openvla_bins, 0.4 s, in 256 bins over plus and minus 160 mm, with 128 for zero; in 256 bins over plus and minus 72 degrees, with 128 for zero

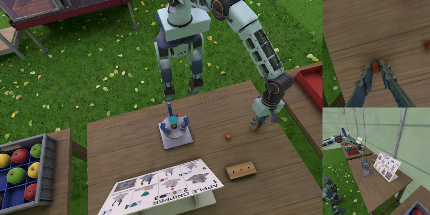R 469 83 854, 15 60 78, -97 26 -2, 19. Base. Camera 1725, -12 -49 -86

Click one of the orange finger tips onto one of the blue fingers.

126 118 109 128 128 128 1 128 128 128
